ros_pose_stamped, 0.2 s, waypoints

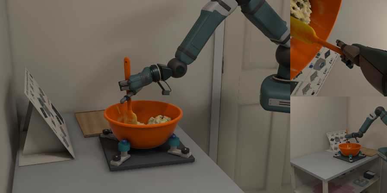R 640 395 241, 96 -2 -27, 3 100 4, 0, tips 64 96 80, 23 47 56, 5 45 53. Base. Camera 29 1611 606, 36 -89 -28, -93 -38 0
pose: {position: {x: 0.6398, y: 0.3953, z: 0.2414}, orientation: {x: 0.024, y: 0.796, z: 0.008, w: 0.605}}
gripper: {position: 0.0000}
thumb: {thumb_x: 0.0643, thumb_y: 0.0957, thumb_z: 0.0795}
index: {index_x: 0.0232, index_y: 0.0465, index_z: 0.0562}
middle: {middle_x: 0.0050, middle_y: 0.0450, middle_z: 0.0535}
base: {forward: 0.0000, left: 0.0000, turn_left: 0.000}

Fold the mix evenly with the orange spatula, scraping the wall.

pose: {position: {x: 0.6397, y: 0.3954, z: 0.2252}, orientation: {x: 0.025, y: 0.796, z: 0.008, w: 0.605}}
thumb: {thumb_x: 0.0637, thumb_y: 0.0960, thumb_z: 0.0798}
index: {index_x: 0.0226, index_y: 0.0484, index_z: 0.0551}
middle: {middle_x: 0.0051, middle_y: 0.0473, middle_z: 0.0520}
